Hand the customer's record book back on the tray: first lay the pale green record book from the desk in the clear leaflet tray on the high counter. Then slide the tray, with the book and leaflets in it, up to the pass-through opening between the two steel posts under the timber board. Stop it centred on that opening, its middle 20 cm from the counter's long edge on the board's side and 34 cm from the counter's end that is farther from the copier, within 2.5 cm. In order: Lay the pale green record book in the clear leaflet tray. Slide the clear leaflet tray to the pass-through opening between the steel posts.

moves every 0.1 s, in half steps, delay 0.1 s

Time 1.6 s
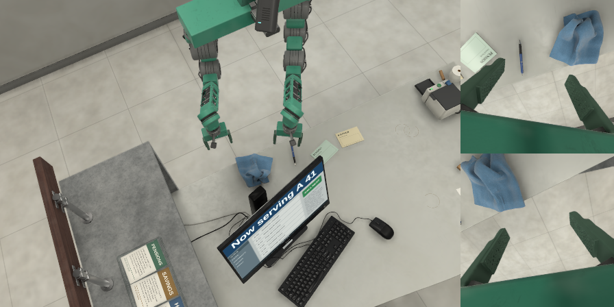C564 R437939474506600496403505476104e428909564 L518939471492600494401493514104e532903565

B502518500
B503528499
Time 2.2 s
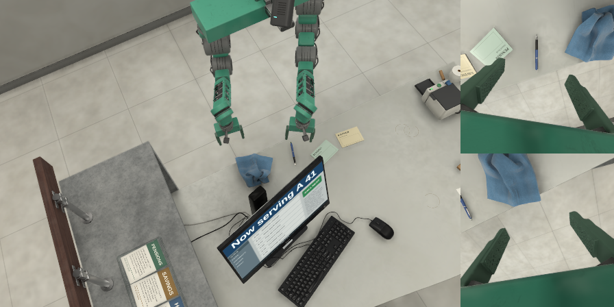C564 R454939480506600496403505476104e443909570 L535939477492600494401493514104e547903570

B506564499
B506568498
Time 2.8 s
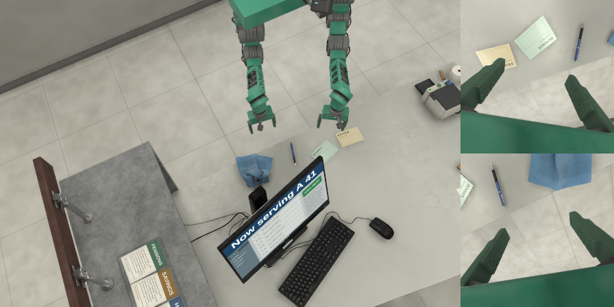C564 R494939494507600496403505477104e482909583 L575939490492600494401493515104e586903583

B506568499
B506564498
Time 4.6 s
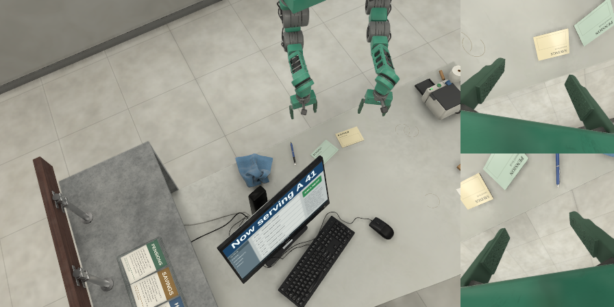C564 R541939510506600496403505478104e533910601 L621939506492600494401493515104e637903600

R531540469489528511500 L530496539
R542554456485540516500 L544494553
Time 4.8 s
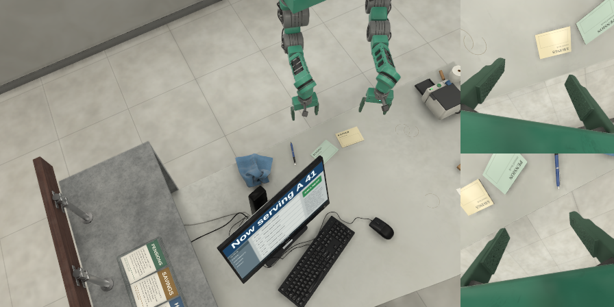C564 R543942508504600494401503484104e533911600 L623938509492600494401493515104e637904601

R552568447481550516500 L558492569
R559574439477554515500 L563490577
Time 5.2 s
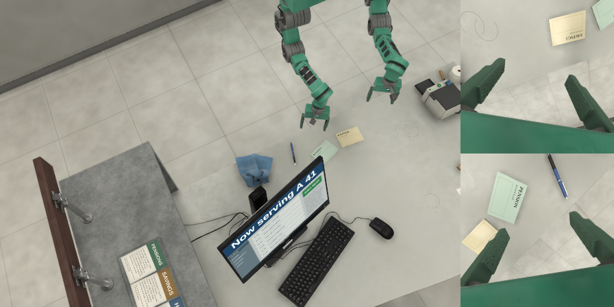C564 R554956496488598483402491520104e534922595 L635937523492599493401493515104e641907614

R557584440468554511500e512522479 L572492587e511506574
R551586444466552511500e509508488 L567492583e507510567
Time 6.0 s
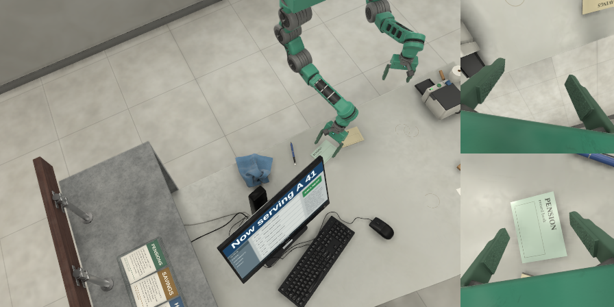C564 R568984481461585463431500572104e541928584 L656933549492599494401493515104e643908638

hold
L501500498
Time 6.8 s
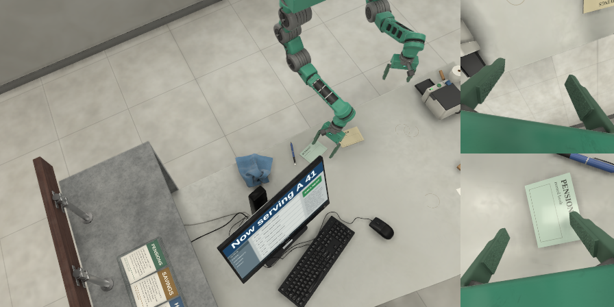C564 R563984481461584463431500572104e540928586 L656934549492600494401493515104e643908638

R447496499
R462498499
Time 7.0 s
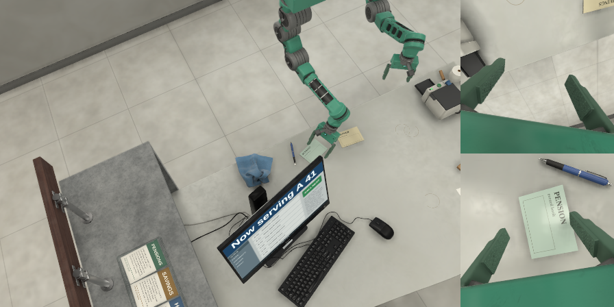C564 R556984481461584463431500572104e538928588 L656934549492600494401493515104e643908638

R483500500
hold
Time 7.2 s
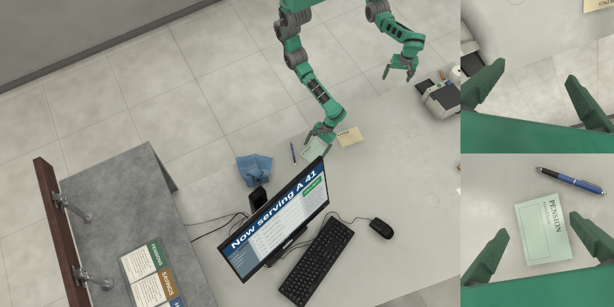C564 R553984481461584463431500572104e537929589 L656934549492600494401493515104e643908638

hold
R500502500
R500506500
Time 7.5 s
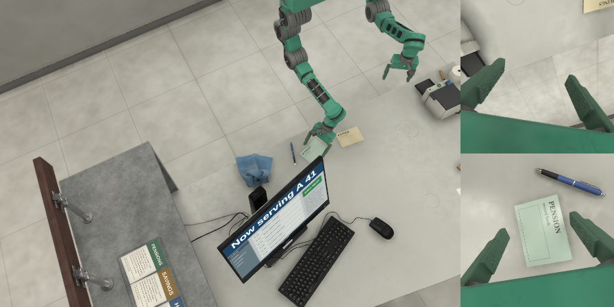C564 R553984481461584463431500572104e537929590 L656934549492600494401493515104e643908638

R500510500
R500510500500498500500
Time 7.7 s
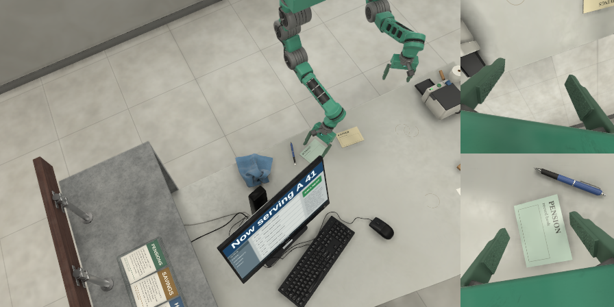C564 R553984481461584463431500572104e537929590 L656934549492600494401493515104e643908638

R500510500
R500510500
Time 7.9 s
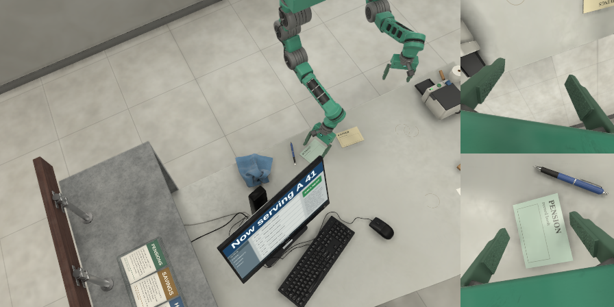C564 R553985481461584463431500572104e537929590 L656934549492600494401493515104e643908638

R500510500
R501510498
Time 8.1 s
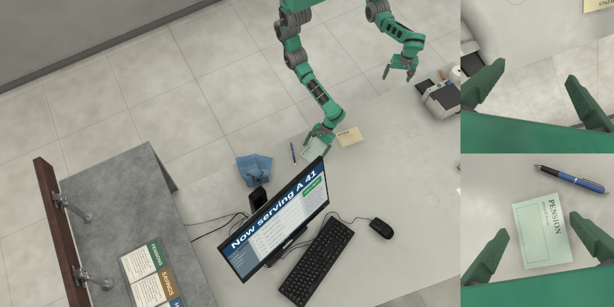C564 R553986481461584463430500572104e537929590 L656934549492600494401493515104e643908638

R500510500
R500510500
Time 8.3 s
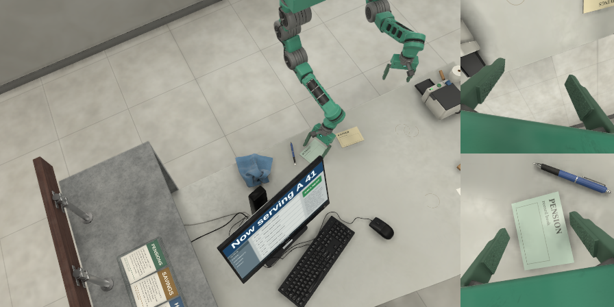C564 R553987481462584462430500572104e537929590 L656934549492600494401493515104e643908638

R499510502
R500510500
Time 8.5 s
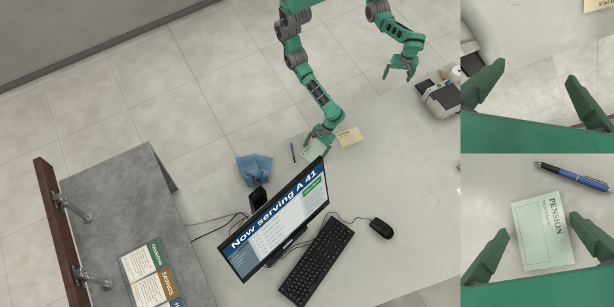C564 R553988481462584463430500572104e537929590 L656934549492600494401493515104e643908638

R500510500
R500510500
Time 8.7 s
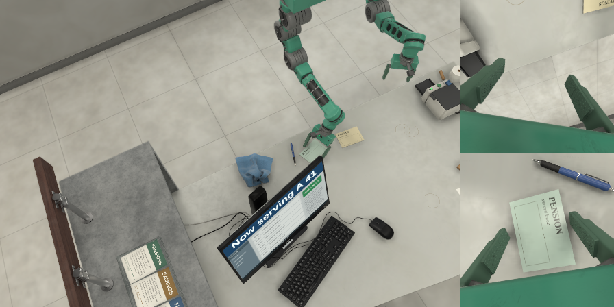C564 R553989481462584463430500572104e537930590 L656934549492600494401493515104e643908638

R500510500
R500500500
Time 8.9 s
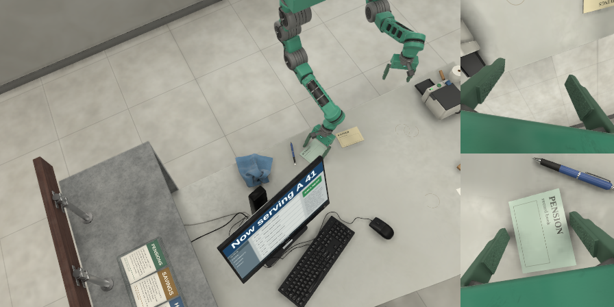C564 R553990481461584463430500572104e537930589 L656934549492600494401493515104e643908638

hold
hold
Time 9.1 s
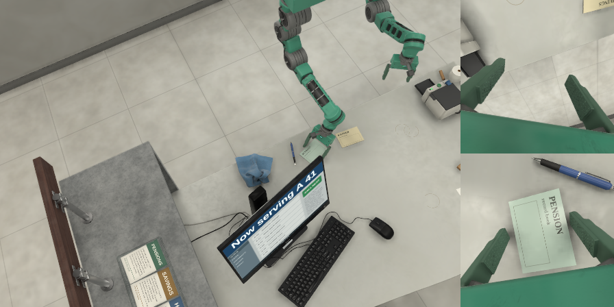C564 R553990481461584463430500572104e537930589 L656934549492600494401493515104e643908638

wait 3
R500502500
R500502500501500498479
hold
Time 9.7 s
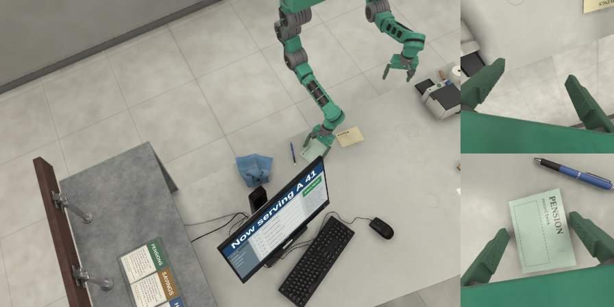C564 R553990481461584463430500572104e537930589 L656934549492600494401493515104e643908638

hold
R500502500500500500500
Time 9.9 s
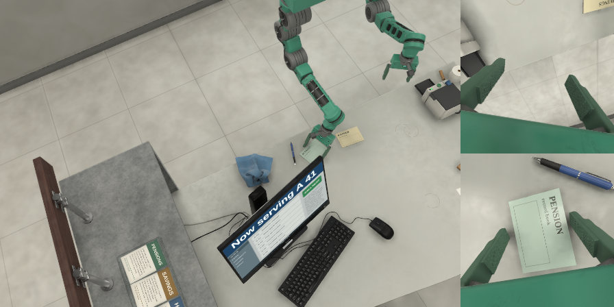C564 R553990481462585463430500572104e537930589 L656934549492600494401493515104e643908638

R500502500
hold
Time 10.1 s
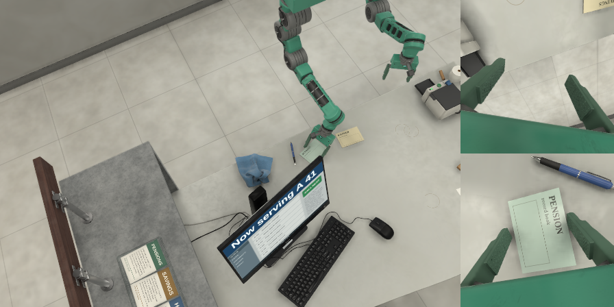C564 R553990481462585463430500572091e537930589 L656934549492600494401493515104e643908638

hold
hold
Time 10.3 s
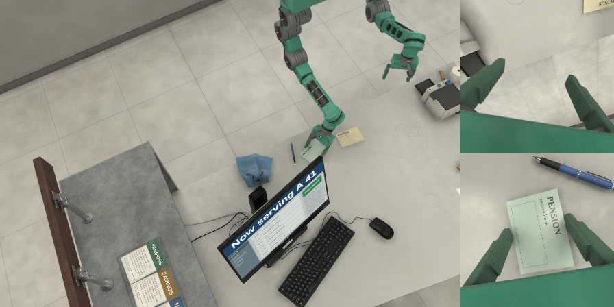C564 R553990481462585463430500572088e537930589 L656934549492600494401493515104e643908638

R500496500500500500494
R500482500
R500464500
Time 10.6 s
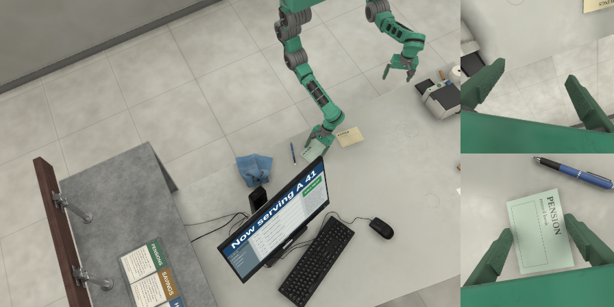C564 R553990481462585463430500572087e537930589 L656934549492600494401493515104e643908638

R499436497
R497414497500502500500
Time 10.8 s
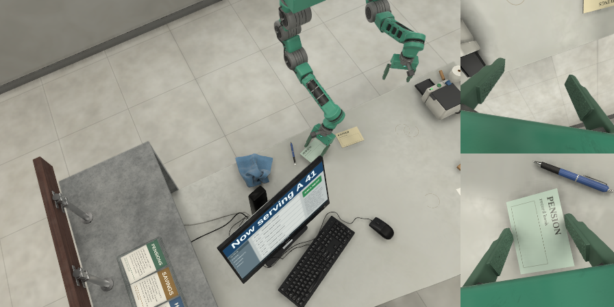C564 R553987481462585463430500572087e537929590 L656934549492600494401493515104e643908638

R486396493500506500500
R474392488502510501500
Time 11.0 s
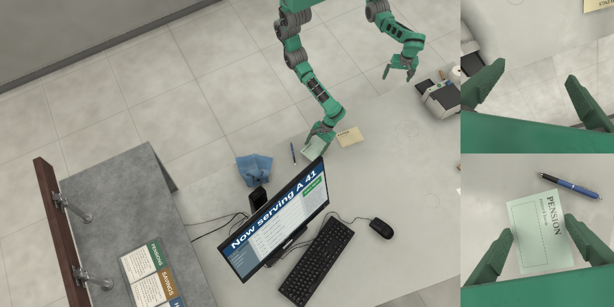C564 R553978480462585463430500572087e537928590 L656934549492600494401493515104e643908638

R464390482502514501500
R457394478500518500500
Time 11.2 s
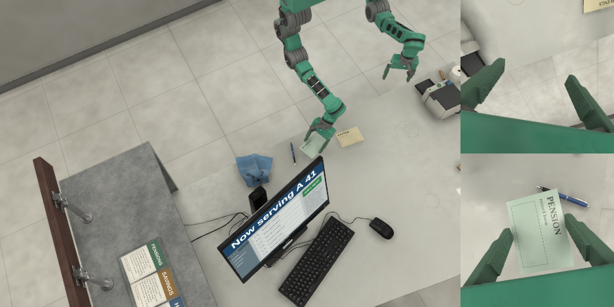C564 R550967479461585464433500574087e537926588 L656934549492600494401493515104e643908638

R453396476499520502500
R451398477501520503500
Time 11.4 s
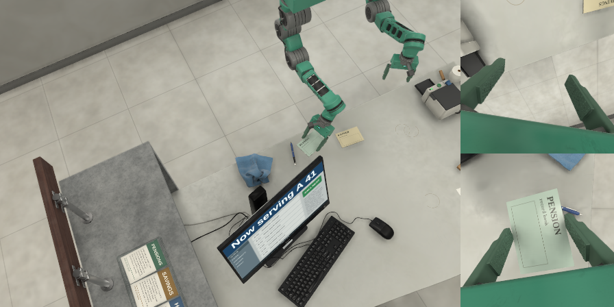C564 R546956477459585467437500578087e538924584 L656934549492600494401493515104e643908638

R450396475500520500500
R452398475500520500500
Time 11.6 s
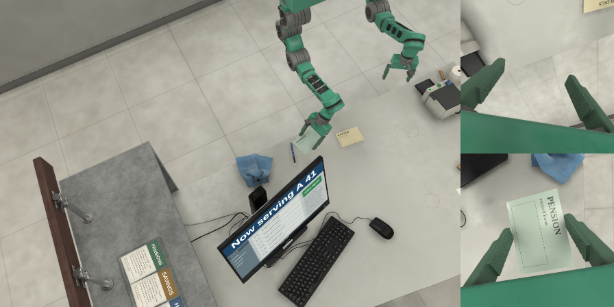C564 R541945475456585470443500582087e539920579 L656934549492600494401493515104e643908638

R455406479500518500500
R462418482500516500500
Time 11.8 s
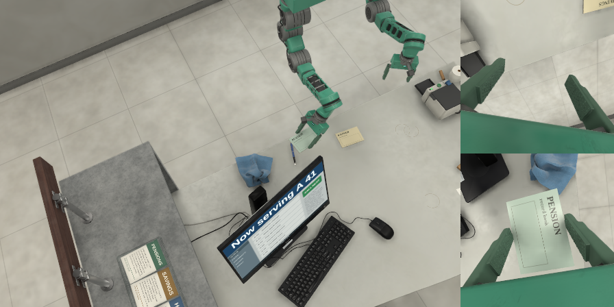C564 R536935472455585473449500586087e540916574 L656934549492600494401493515104e643908638

R471438487500512500500
R480458490
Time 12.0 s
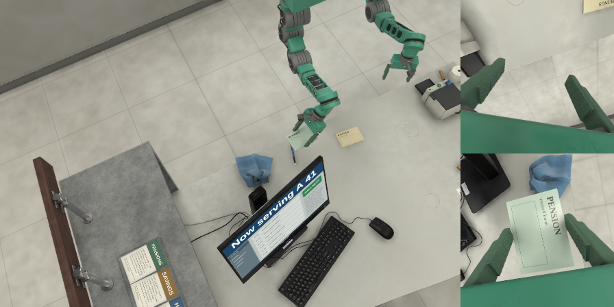C564 R532926470453585476454500589087e540912569 L656934549492600494401493515104e643908638

R491480496501504503500
hold
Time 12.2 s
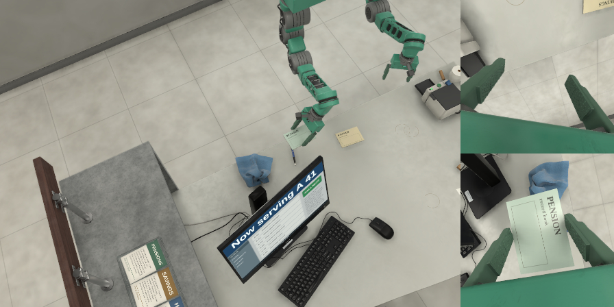C564 R529921469453585477457500590087e541910566 L656934549492600494401493515104e643908638

R500502500500500500500
hold
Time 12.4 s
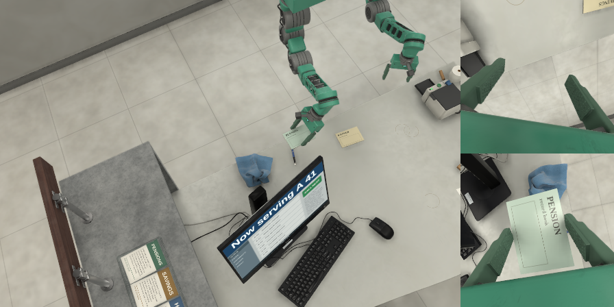C564 R529920469452585478457499591087e541909566 L656934549492600494401493515104e643908638

hold
hold
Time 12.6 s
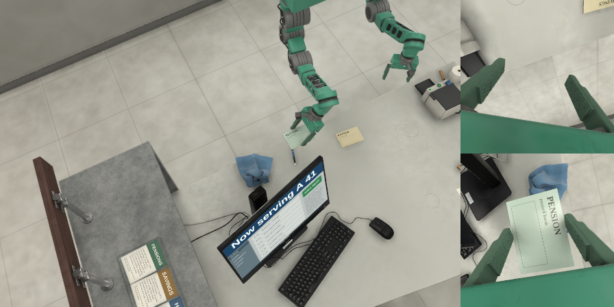C564 R529920469452585478457500590087e541909566 L656934549492600494401493515104e643908638

R502496501e499490502 L500496500
R502488501e500482500 L500488500
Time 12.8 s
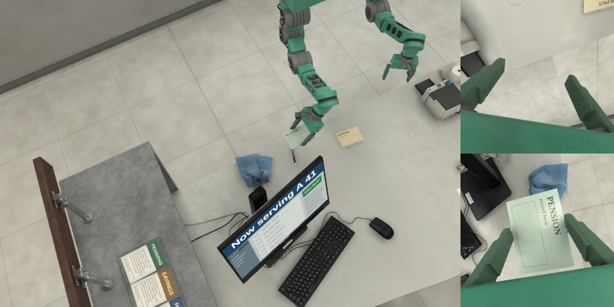C564 R529920469452585478457500590087e541909566 L656934549492600494401493515104e643908638

R500476500e499474502 L500478500e500478500
R501468498e500468500 L500470500e500470500
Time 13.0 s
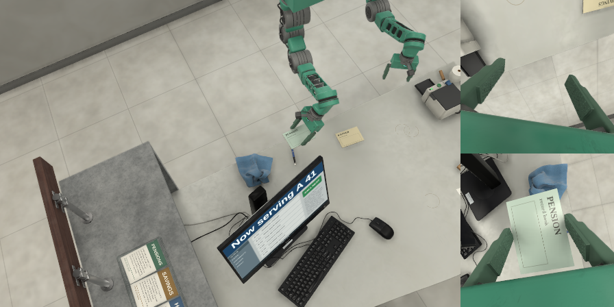C564 R529919469452585478457500590087e541907566 L656932549492600494401493515104e643906638

R500460500e500458500 L500460500e500462500
R500454500e500452500 L500452500e500454500
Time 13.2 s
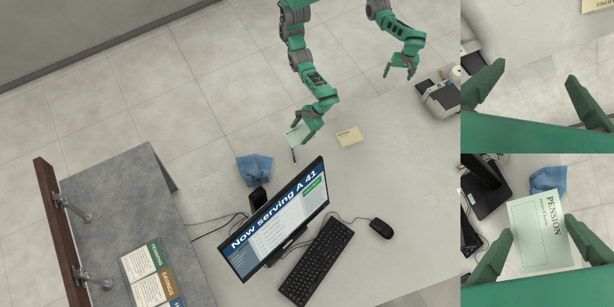C564 R529916469452585478457500590087e541904566 L656929549492600494401493515104e643903638

R500446500e500448500 L501444498e501446498
R500440500e501446498 L500440500e501442498
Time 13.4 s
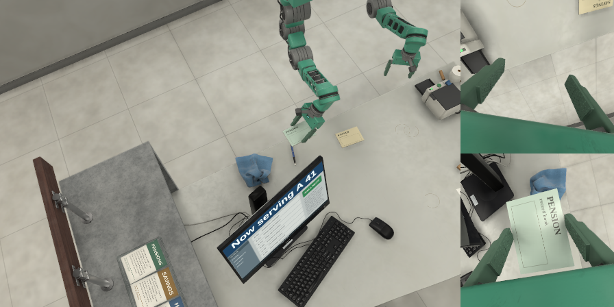C564 R529911469452585478457500590087e541899566 L656924549492600494401493515104e643899638

R500442500e501446498 L500444500e500446500
R500448500e501450498 L500450500e500450500
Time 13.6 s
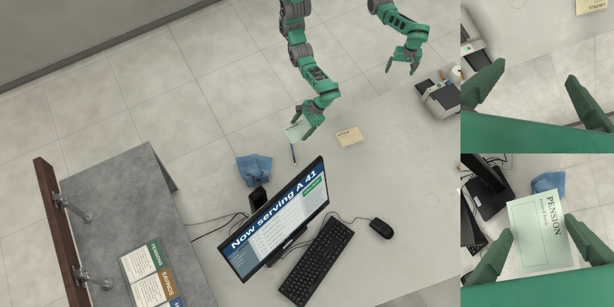C564 R529905469452585477457500590087e541893566 L656918549492600494401493515104e643893638

R500452500e500452500 L500452500e500452500
R500452500e500452500 L500452500e500454500
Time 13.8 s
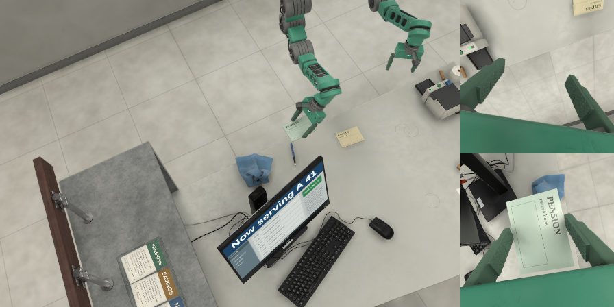C564 R529900469452585478457499590087e541888566 L656913549492600494401493515104e643887638

R500454500e500454500 L500454500e500454500
R500454500e500454500 L500454500e500454500
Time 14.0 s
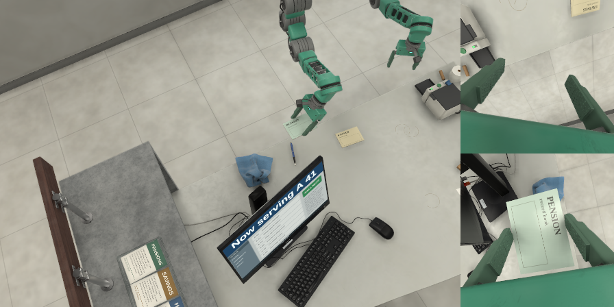C564 R529895469452585478457500590087e541883566 L656908549492600494401493515104e643883638

R500452500e500452500 L500452500e500452500
R500452500e500452500 L500452500e500452500
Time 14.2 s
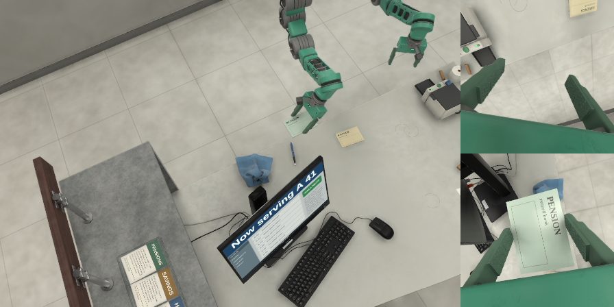C564 R529890469452585478457500590087e541879566 L656903549492600494401493515104e643878638

R500452500e500452500 L500452500e500452500
R500454500e500454500 L500454500e500454500
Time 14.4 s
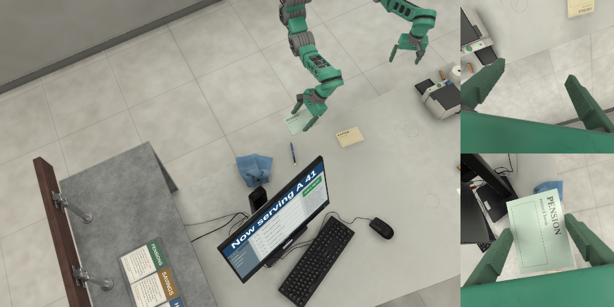C564 R529885469452585478457500590087e541873566 L656898549492600494401493515104e643873638

R500452500e500452500 L500454500e500452500
R500454500e500454500 L500456500e500454500
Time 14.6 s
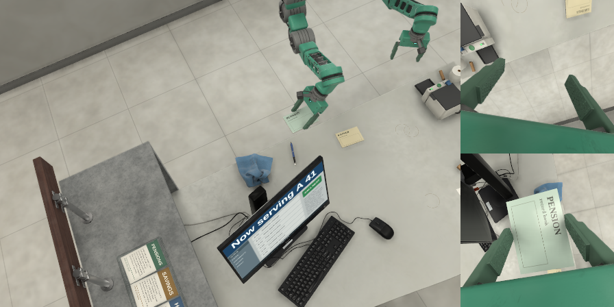C564 R529880469452585478457500590087e541869566 L656893549492600494401493515104e643868638

R500454500e500454500 L500456500e500454500
R500454500e500454500 L500456500e500456500
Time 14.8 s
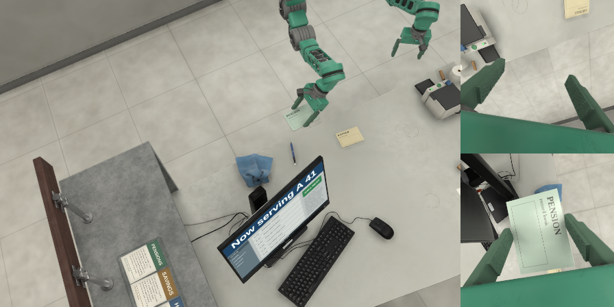C564 R529875469452585478457500590087e541864566 L656888549492600494401493515104e643863638

R500456500e500456500 L500456500e500456500
R500458500e500458500 L500456500e500456500
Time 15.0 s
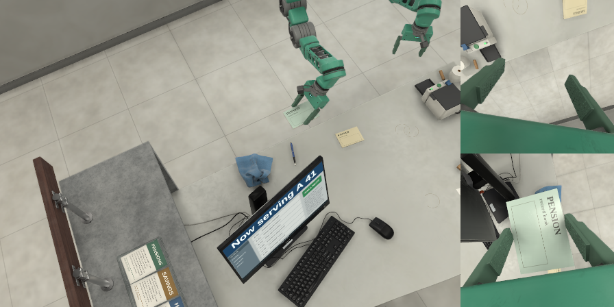C564 R529870469452585478457500590087e541859566 L656884549492600494401493515104e643858638

R500458500e500458500 L500456500e500456500
R500454500e500454500 L500456500e500456500
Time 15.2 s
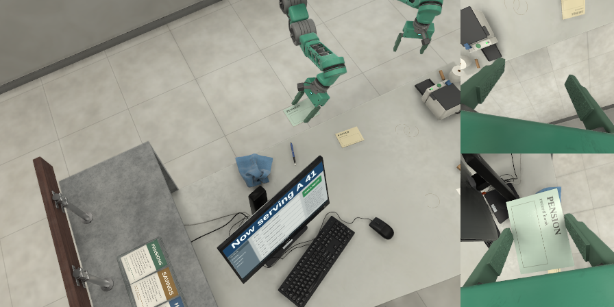C564 R529866469452585478457500590087e541855566 L656879549492600494401493515104e643854638

R500456500e500456500 L500458500e500458500
R500458500e500458500 L500458500e500458500
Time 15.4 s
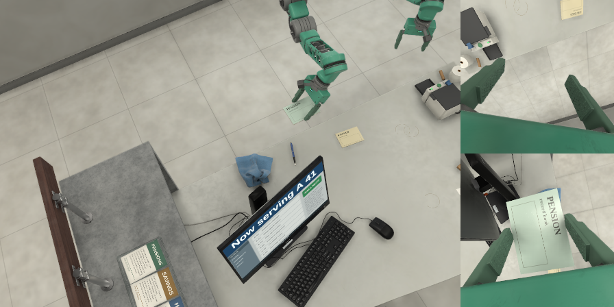C564 R529861469452585478457500590087e541850566 L656875549492600494401493515104e643849638

R500462500e500460500 L500462500e500460500
R500466500e499462502 L500466500e499464502
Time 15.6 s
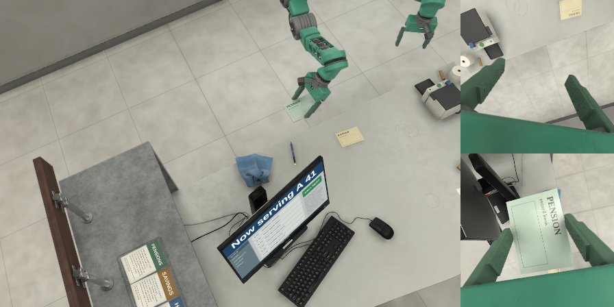C564 R529857469452585478457500590087e541846566 L656870549492600494401493515104e643845638

R500476500e500468504 L500476500e501472503
R500486500e501480503 L500484500e501482503
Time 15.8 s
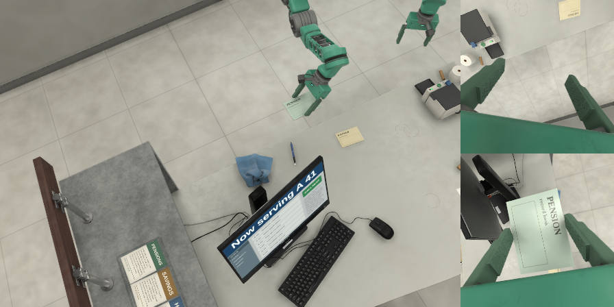C564 R529853469452585478457500590087e541842566 L656867549492600494401493515104e643841638

Re499492502
R500498500
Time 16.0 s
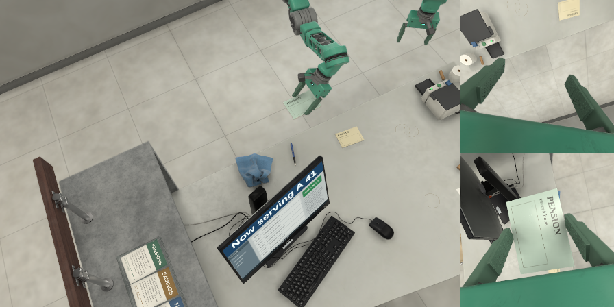C564 R529852469452585478457500590087e540839567 L656865549492600494401493515104e643839638

hold
hold
